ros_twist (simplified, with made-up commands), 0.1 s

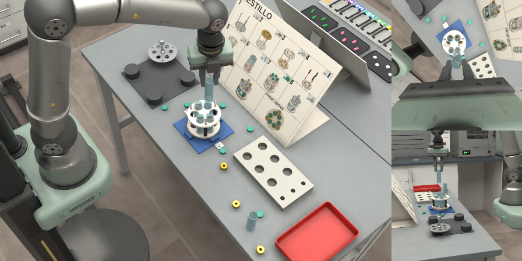R 452 -120 1089, 0 0 -100, 90 -44 0, 25. Base. Camera -67 -767 2004, 35 47 -81, 81 -59 0

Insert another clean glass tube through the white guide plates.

twist: {linear: {x: -0.080, y: 0.086, z: -0.138}, angular: {x: -0.02, y: -0.03, z: -0.15}}
gripper: {position: 0.019}
cmd_vel: {linear: {x: 0.000, y: 0.000}, angular: {z: 0.00}}
